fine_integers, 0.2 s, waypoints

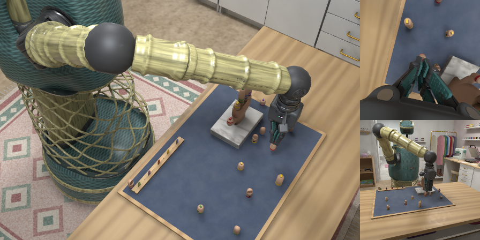R 848 -154 106, 0 0 -100, -100 9 0, 3. Camera 912 -982 1168, -26 56 -79, 90 43 1
84792,-15431,10587,21203,-23180,35,340

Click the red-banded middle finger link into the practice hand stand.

83459,-16330,12563,16506,-26724,27,1
